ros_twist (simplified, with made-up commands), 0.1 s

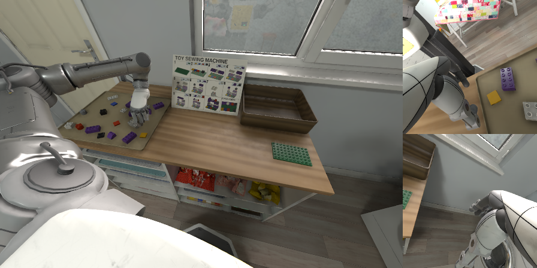R 464 -470 248, 0 0 -100, 97 -26 0, 104, tips 9 -10 133, 25 112 135, 7 113 135, -11 113 131. L 448 478 98, 0 -1 -100, 92 39 -1, 25, tips 15 -22 122, 17 -80 124, 7 -47 80, -11 -43 71. Base. Head 24 48. Camera 125 32 534, 61 27 -74, 41 -91 0

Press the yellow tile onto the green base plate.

right_twist: {linear: {x: 0.000, y: 0.000, z: 0.000}, angular: {x: 0.00, y: 0.00, z: 0.00}}
right_gripper: {position: 0.104}
right_thumb: {thumb_x: 0.000, thumb_y: 0.000, thumb_z: 0.000}
right_index: {index_x: 0.000, index_y: 0.000, index_z: 0.000}
right_middle: {middle_x: 0.000, middle_y: 0.000, middle_z: 0.000}
right_ring: {ring_x: 0.000, ring_y: 0.000, ring_z: 0.000}
left_twist: {linear: {x: -0.008, y: 0.006, z: -0.013}, angular: {x: -0.03, y: 0.00, z: -0.12}}
left_gripper: {position: 0.026}
left_thumb: {thumb_x: 0.000, thumb_y: 0.000, thumb_z: 0.000}
left_index: {index_x: 0.000, index_y: 0.000, index_z: 0.000}
left_middle: {middle_x: 0.000, middle_y: 0.000, middle_z: 0.000}
left_ring: {ring_x: 0.000, ring_y: 0.000, ring_z: 0.000}
cmd_vel: {linear: {x: 0.000, y: 0.000}, angular: {z: 0.00}}
head: {pan: 0.00, tilt: 0.00}
